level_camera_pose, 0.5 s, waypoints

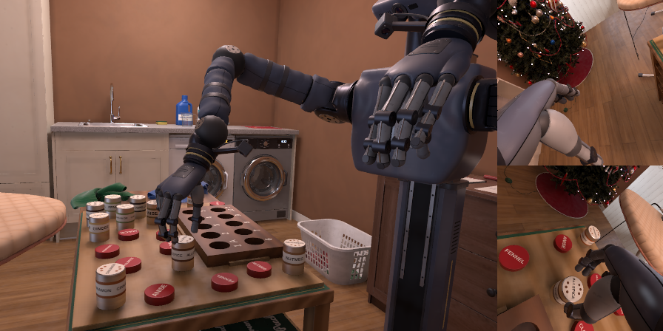R -121 249 692, 0 100 0, -52 0 -85, 53, tips 15 13 124, 24 80 125, 6 81 125, -10 40 66, -21 39 60. L 182 43 421, 0 100 0, 76 0 65, 96, tips 15 12 123, 21 -106 124, 4 -106 125, -13 -107 122, -28 -104 102. Base. Camera 334, 1 16 99, 100 -4 0
R470562423500600500448500415053t500500500i500500500m500500500r500500500l500500500 L546511355500600500576500565096t500500500i500500500m500500500r500500500l500500500 B500500500

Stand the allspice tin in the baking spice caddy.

R470566424500600500448500415037t500508500i500491500m500490500
